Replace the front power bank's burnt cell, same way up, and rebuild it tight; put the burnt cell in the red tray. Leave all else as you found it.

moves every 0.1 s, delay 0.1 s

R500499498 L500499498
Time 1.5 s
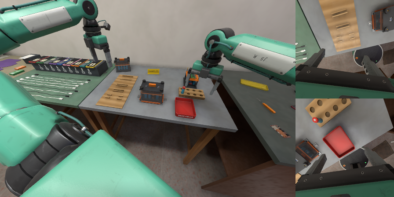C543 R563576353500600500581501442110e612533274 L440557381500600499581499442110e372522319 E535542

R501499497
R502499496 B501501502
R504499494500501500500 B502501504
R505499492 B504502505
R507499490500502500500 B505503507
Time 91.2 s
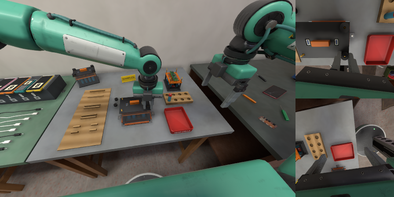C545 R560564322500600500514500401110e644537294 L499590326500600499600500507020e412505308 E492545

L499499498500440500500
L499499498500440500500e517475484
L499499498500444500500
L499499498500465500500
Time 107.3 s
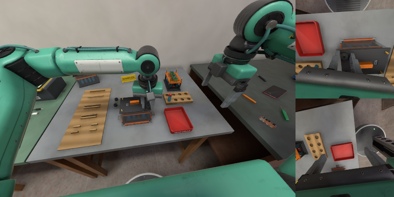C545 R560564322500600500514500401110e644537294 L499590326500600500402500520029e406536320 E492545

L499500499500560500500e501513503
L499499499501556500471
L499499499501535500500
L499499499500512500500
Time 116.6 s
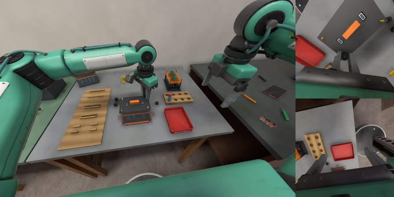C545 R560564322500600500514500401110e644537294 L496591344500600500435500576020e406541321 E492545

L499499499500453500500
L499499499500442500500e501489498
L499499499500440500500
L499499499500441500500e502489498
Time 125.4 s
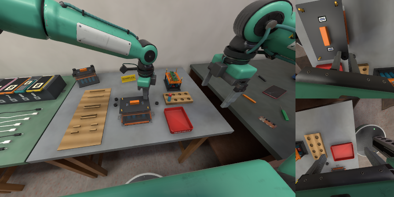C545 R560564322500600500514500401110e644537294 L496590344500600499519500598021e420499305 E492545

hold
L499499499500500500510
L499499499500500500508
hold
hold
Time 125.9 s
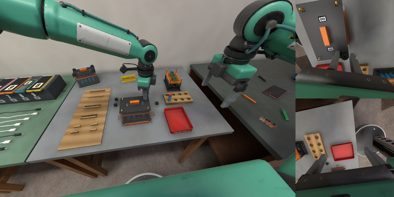C545 R560564322500600500514500401110e644537294 L497590344500600499518501598029e420499305 E492545

L499500498500505500500
L499500498500525500500e496509506
L499499499500547500500
L499499499500558500500e488522513
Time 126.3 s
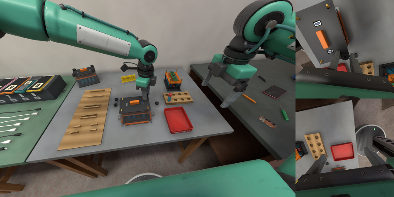C545 R560564322500600500514500401110e644537294 L496590344500600499543501590029e419500306 E492545

L499499499500559500500
L500499499500559500500e490522511
L499499499500560500500
L499499499500560500500e492520509
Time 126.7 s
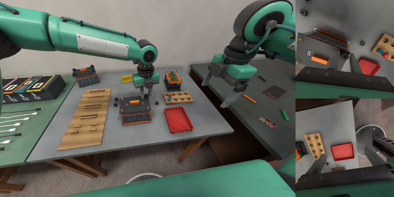C545 R560564322500600500514500401110e644537294 L497590344500600499597500524029e413509311 E492545

L499500499500560500500
L499499499500560500500e495519508
L499499499500559500500
L499499499501559500500e496518507
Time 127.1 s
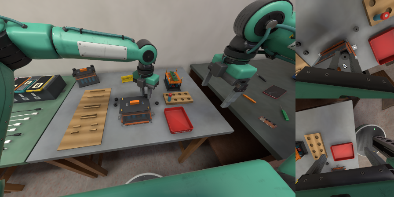C545 R560564322500600500514500401110e644537294 L496590344500600499579500438029e410518314 E492545

L499500499500560500500
L500500498500559500500e498516506
L500500499500560500500
L499499499500560500500e498515505
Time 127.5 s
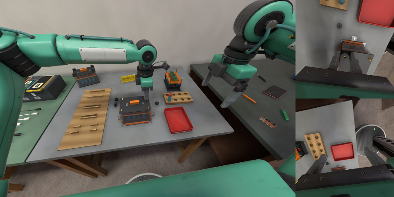C545 R560564322500600500514500401110e644537294 L497590344500600499501499400029e408526317 E492545

L499499499500559500500
L499499499501560500500e499514504
L499499499501559500500
L499499499500559500500e499512503
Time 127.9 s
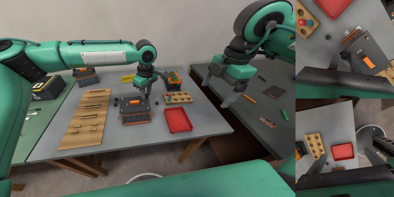C545 R560564322500600500514500401110e644537294 L497590344500600500422500437029e407532319 E492545

L499499499500560500500
L499500498500560500500e500512503
L499500499500559500500
L499499499500560500500e501511503
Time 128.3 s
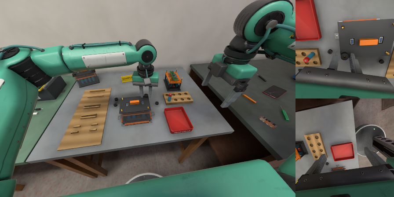C545 R560564322500600500514500401110e644537294 L497590344500600499402500521029e407537320 E492545

L500499499500556500471
L499499499501535500500
hold
hold
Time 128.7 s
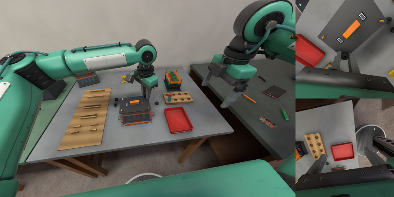C545 R560564322500600500514500401110e644537294 L497590344500600499435500576020e407541321 E492545

L499499499500496500500
L499499499500475500500e501495499
L499499498500453500500
L499499498500442500500e501490498
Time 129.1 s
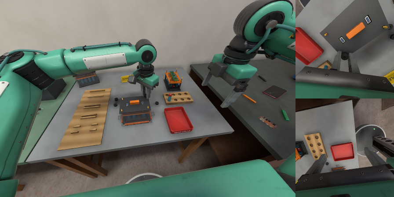C545 R560564322500600500514500401110e644536294 L497590344500600499418500557020e407540321 E492545

L499499498500441500500
L499499498500440500500e501489498
L499499498500441500500
L499499498500439500500e502487497
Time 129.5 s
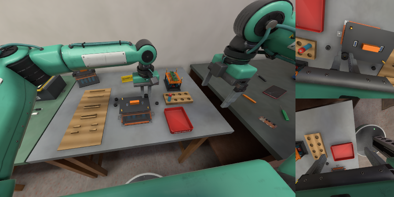C545 R560564322500600500514500401110e644537294 L497590344500600499404500473020e407536320 E492545

L499499499500439500500
L499499499500441500500e503488497
L499499499500441500500
L499499499500440500500e503485496
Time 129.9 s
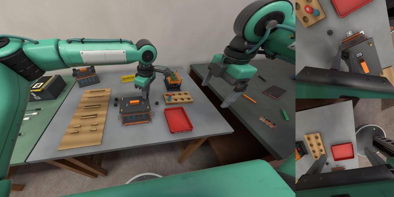C545 R560564322500600500514500401110e644537294 L497590344500600499462499408020e407530318 E492545

L500499499500440500500
L500499498500441500500e504485495
L500499498500441500500
L500499498500441500500e505484495
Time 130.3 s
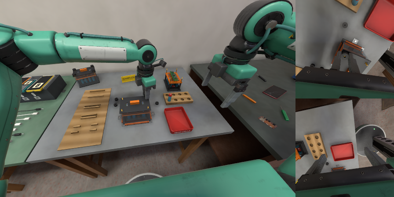C545 R560564322500600500514500401110e644537294 L497590344500600499549499413020e409523316 E492545

L499499498500440500500
L499499498500441500500e507482493
L499499499500440500500
L499499499500439500500e509481492
